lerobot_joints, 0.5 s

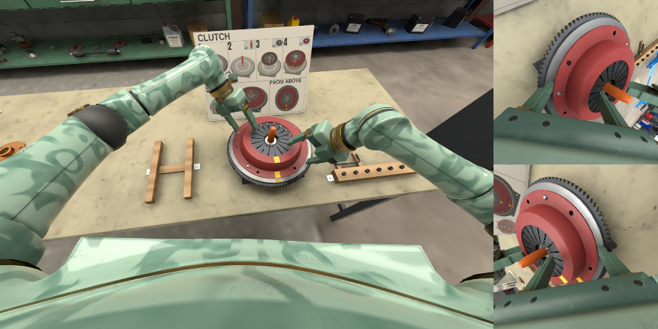R joints 38 54 -45 126 87 -81 108, 418 -162 100, 27 47 -84, -40 -74 -54, 81. L joints 72 16 -69 66 125 -99 -135, 517 18 100, -25 -49 -84, -41 -73 55, 81. Torso joints 350. Base. Camera 127 2 528, 49 1 -87, 2 -100 0
{"right_j1.pos": 38.2, "right_j2.pos": 54.2, "right_j3.pos": -45.3, "right_j4.pos": 126.3, "right_j5.pos": 86.9, "right_j6.pos": -81.3, "right_j7.pos": 108.2, "right_grip.pos": 74, "left_j1.pos": 72.4, "left_j2.pos": 16.2, "left_j3.pos": -68.7, "left_j4.pos": 65.8, "left_j5.pos": 125.4, "left_j6.pos": -99.4, "left_j7.pos": -135.1, "left_grip.pos": 74, "t1.pos": 349.8, "forward.pos": 0.0, "left.pos": 0.0, "turn_left.pos": 0.0}

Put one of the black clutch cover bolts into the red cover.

{"right_j1.pos": 42.1, "right_j2.pos": 61.6, "right_j3.pos": -43.6, "right_j4.pos": 129.2, "right_j5.pos": 98.4, "right_j6.pos": -85.4, "right_j7.pos": 102.8, "right_grip.pos": 71, "left_j1.pos": 76.6, "left_j2.pos": 22.2, "left_j3.pos": -68.9, "left_j4.pos": 70.9, "left_j5.pos": 128.5, "left_j6.pos": -103.0, "left_j7.pos": -126.8, "left_grip.pos": 71, "t1.pos": 350.0, "forward.pos": 0.0, "left.pos": 0.0, "turn_left.pos": 0.0}
